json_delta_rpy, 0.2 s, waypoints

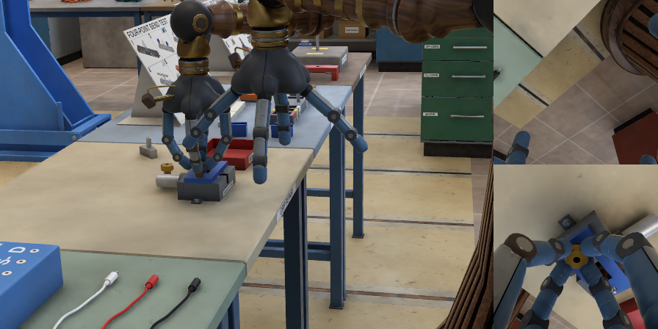R 567 68 881, 0 0 -100, 10 -99 0, 22, tips 0 -20 179, 22 0 179, 0 21 179, -20 0 179. L 366 307 971, 0 0 -100, 0 -100 0, 195, tips 0 110 179, 146 0 157, 0 -110 179, -146 0 157. Base. Camera 107 1605 1352, 22 -93 -29, -98 -22 -4

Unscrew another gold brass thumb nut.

{"right": {"position": {"x": 0.8, "y": -0.9, "z": 0.4}, "rotation": {"roll": 0.0, "pitch": 0.1, "yaw": 22.5}, "grip": 0.03, "thumb": {"thumb_x": 0.0, "thumb_y": 15.0, "thumb_z": -8.0}, "index": {"index_x": -20.0, "index_y": 0.0, "index_z": -11.0}, "middle": {"middle_x": 1.0, "middle_y": -22.0, "middle_z": -12.0}, "ring": {"ring_x": 19.0, "ring_y": 0.0, "ring_z": -11.0}}, "left": {"position": {"x": -0.2, "y": -0.3, "z": 0.2}, "rotation": {"roll": 0.1, "pitch": 0.0, "yaw": 0.0}, "thumb": {"thumb_x": 0.0, "thumb_y": 0.1, "thumb_z": -0.1}, "index": {"index_x": -0.4, "index_y": 0.0, "index_z": 0.4}, "ring": {"ring_x": 0.3, "ring_y": 0.0, "ring_z": 0.4}}, "base": {"forward": 0.1, "left": 0.0, "turn_left": 0.0}}
